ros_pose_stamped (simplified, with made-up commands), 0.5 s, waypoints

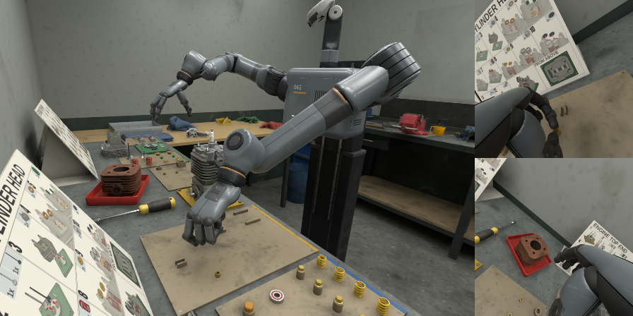R 527 -330 232, -3 0 -100, 99 -10 -3, 96, tips 17 -21 118, 30 113 120, 6 114 121, -19 114 117. L 713 177 37, 0 -1 -100, -97 -25 0, 0, tips 17 -34 107, 25 -55 109, 6 -44 66, -13 -41 58. Base. Camera 977 583 379, -62 -73 -29, -77 64 4
right_pose: {position: {x: 0.5267, y: -0.3295, z: 0.2317}, orientation: {x: -0.742, y: -0.670, z: 0.009, w: 0.009}}
right_gripper: {position: 0.0960}
right_thumb: {thumb_x: 0.0171, thumb_y: -0.0206, thumb_z: 0.1178}
right_index: {index_x: 0.0298, index_y: 0.1130, index_z: 0.1197}
right_middle: {middle_x: 0.0056, middle_y: 0.1145, middle_z: 0.1206}
right_ring: {ring_x: -0.0187, ring_y: 0.1142, ring_z: 0.1168}
left_pose: {position: {x: 0.7126, y: 0.1766, z: 0.0369}, orientation: {x: 0.791, y: -0.612, z: 0.003, w: 0.002}}
left_gripper: {position: 0.0000}
left_thumb: {thumb_x: 0.0169, thumb_y: -0.0342, thumb_z: 0.1073}
left_index: {index_x: 0.0246, index_y: -0.0547, index_z: 0.1092}
left_middle: {middle_x: 0.0056, middle_y: -0.0440, middle_z: 0.0659}
left_ring: {ring_x: -0.0134, ring_y: -0.0412, ring_z: 0.0581}
base: {forward: 0.0000, left: 0.0000, turn_left: 0.000}

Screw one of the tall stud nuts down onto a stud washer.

right_pose: {position: {x: 0.5262, y: -0.3297, z: 0.2320}, orientation: {x: -0.742, y: -0.670, z: 0.008, w: 0.009}}
right_thumb: {thumb_x: 0.0170, thumb_y: -0.0204, thumb_z: 0.1179}
right_index: {index_x: 0.0300, index_y: 0.1129, index_z: 0.1197}
right_middle: {middle_x: 0.0056, middle_y: 0.1147, middle_z: 0.1208}
right_ring: {ring_x: -0.0184, ring_y: 0.1144, ring_z: 0.1167}
left_pose: {position: {x: 0.6646, y: 0.1461, z: 0.1610}, orientation: {x: 0.912, y: -0.410, z: 0.000, w: -0.001}}
left_gripper: {position: 0.0005}
left_thumb: {thumb_x: 0.0181, thumb_y: -0.0387, thumb_z: 0.1056}
left_index: {index_x: 0.0247, index_y: -0.0503, index_z: 0.1069}
left_middle: {middle_x: 0.0056, middle_y: -0.0450, middle_z: 0.0633}
left_ring: {ring_x: -0.0134, ring_y: -0.0426, ring_z: 0.0563}
